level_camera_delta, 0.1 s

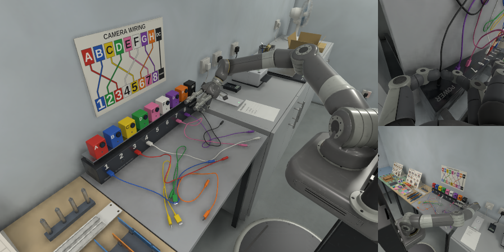R 56 669 1031, -54 73 -42, -39 -66 -64, 0, tips 0 -14 158, 30 116 163, 0 8 160, -30 118 163. Base. Camera 1558, 0 60 80, 100 -1 0

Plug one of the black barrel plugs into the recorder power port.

R492498506501499501500t500504498i500498501m500492496r500498503 B500500500
